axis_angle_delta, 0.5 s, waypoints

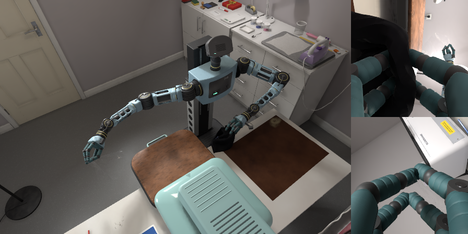R 201 -947 1015, 66 -75 -7, 33 38 -86, 0, tips 16 4 128, 19 12 134, -19 4 132, -19 -5 132. L 383 -144 849, 9 -98 -20, 2 -19 98, 1, tips 18 0 128, 19 -16 129, -19 -18 130, -19 0 128. Camera 995 -825 1991, -59 31 -74, 53 85 -7

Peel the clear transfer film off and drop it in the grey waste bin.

right position: -6.3 -1.6 6.9; rotation: -0.02 0.00 -1.00 10.9; thumb: 0.2 1.6 -1.1; index: 0.0 -4.2 -2.9; middle: 0.0 -3.6 -2.8; ring: 0.0 3.5 -2.6
left position: 0.0 0.0 0.0; gripper: 0.0; thumb: 0.0 -1.5 -0.9; index: 0.0 2.8 -1.5; middle: 0.0 2.9 -1.6; ring: 0.0 -2.5 -1.8
